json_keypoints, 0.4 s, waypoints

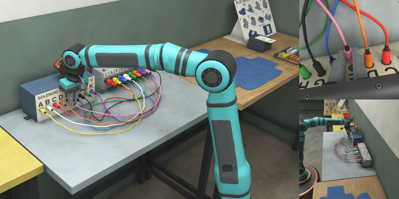R 798 76 64, 17 -4 -99, 24 97 0, 12. Camera -126 1131 865, 41 -77 -49, -86 -50 6
{"arm": {"points": [778.0, 81.1, 182.4, 794.1, 60.2, 64.2, 801.9, 91.6, 64.1]}}

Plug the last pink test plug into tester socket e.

{"arm": {"points": [792.8, 77.6, 183.0, 810.5, 62.8, 64.8, 815.4, 82.5, 64.8]}}
